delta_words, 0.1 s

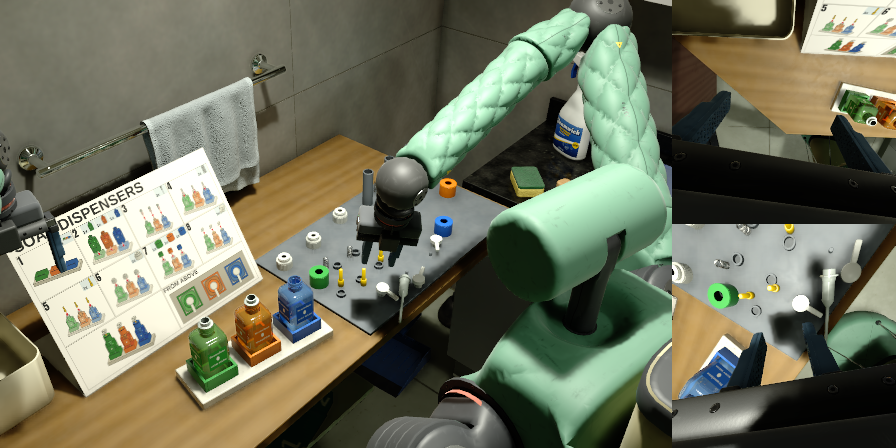R 76 829 1020, -15 96 23, 99 15 2, 41. L -455 639 741, 0 100 0, 80 0 61, 110. Camera 1776, 0 59 81, 100 1 0

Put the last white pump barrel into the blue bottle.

R right 40 down 28 away 22 tipnear 8 cw 7 tipright 6 L right 0 tipaway 0
